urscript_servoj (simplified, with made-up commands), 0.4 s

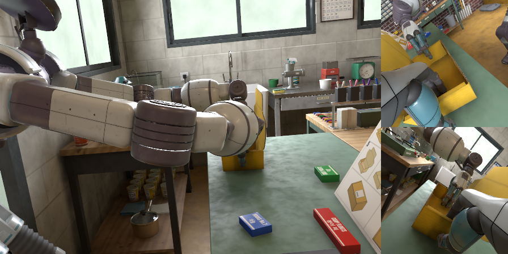R joints 105 40 -93 91 112 -28 -41, 774 11 863, 12 30 -95, 29 90 32, 6, tips 22 40 152, 24 79 154, 8 54 86. L joints 95 34 -63 60 101 -87 -84, 835 223 845, 2 4 -100, 24 97 4, 69, tips 21 -13 153, 29 -101 154, 6 -103 154. Torso joints 421. Base. Camera 389 -1118 1280, 17 96 -23, 98 -20 -9
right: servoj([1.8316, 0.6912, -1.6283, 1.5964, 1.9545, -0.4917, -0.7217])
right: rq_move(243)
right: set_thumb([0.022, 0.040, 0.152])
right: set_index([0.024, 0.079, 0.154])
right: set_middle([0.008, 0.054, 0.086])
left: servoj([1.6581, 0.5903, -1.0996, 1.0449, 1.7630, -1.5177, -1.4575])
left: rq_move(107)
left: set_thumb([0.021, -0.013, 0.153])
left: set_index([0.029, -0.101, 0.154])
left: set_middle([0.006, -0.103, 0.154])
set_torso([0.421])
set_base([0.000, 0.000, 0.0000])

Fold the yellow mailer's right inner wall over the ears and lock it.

right: servoj([1.9683, 0.6094, -1.7649, 1.5491, 1.8778, -0.6059, -0.5416])
right: rq_move(255)
right: set_thumb([0.023, 0.059, 0.146])
right: set_index([0.026, 0.061, 0.148])
right: set_middle([0.009, 0.055, 0.080])
left: servoj([1.6562, 0.5846, -1.1205, 1.0379, 1.7283, -1.5040, -1.4624])
left: rq_move(105)
left: set_thumb([0.022, -0.012, 0.153])
left: set_index([0.031, -0.103, 0.155])
set_torso([0.419])
set_base([0.000, 0.000, 0.0005])
